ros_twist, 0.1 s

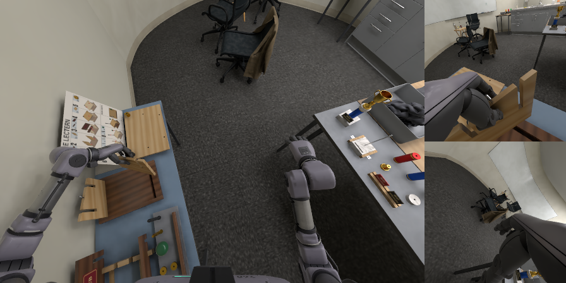R 431 -373 237, 20 -32 -93, 98 13 17, 96, tips 15 -12 123, 26 105 124, 5 106 125, -16 106 122, -40 102 103. L 403 401 197, -27 -33 -90, -93 35 15, 5, tips 15 -34 124, 21 -55 125, 5 -54 125, -11 -52 121, -29 -50 109. Base. Head 0 67. Camera 218 0 865, 39 0 -92, 0 -100 0

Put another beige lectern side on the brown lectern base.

right_twist: {linear: {x: 0.000, y: 0.000, z: 0.000}, angular: {x: 0.00, y: 0.00, z: 0.00}}
right_gripper: {position: 0.096}
right_thumb: {thumb_x: 0.000, thumb_y: 0.000, thumb_z: 0.000}
right_index: {index_x: 0.000, index_y: 0.000, index_z: 0.000}
right_middle: {middle_x: 0.000, middle_y: 0.000, middle_z: 0.000}
right_ring: {ring_x: 0.000, ring_y: 0.000, ring_z: 0.000}
right_little: {little_x: 0.000, little_y: 0.000, little_z: 0.000}
left_twist: {linear: {x: -0.081, y: -0.060, z: -0.017}, angular: {x: -0.15, y: -0.16, z: -1.25}}
left_gripper: {position: 0.000}
left_thumb: {thumb_x: 0.000, thumb_y: 0.000, thumb_z: 0.000}
left_index: {index_x: 0.000, index_y: 0.000, index_z: 0.000}
left_middle: {middle_x: 0.000, middle_y: 0.000, middle_z: 0.000}
left_ring: {ring_x: 0.000, ring_y: 0.000, ring_z: 0.000}
left_little: {little_x: 0.000, little_y: 0.000, little_z: 0.000}
cmd_vel: {linear: {x: 0.000, y: 0.000}, angular: {z: 0.00}}
head: {pan: 0.00, tilt: 0.00}
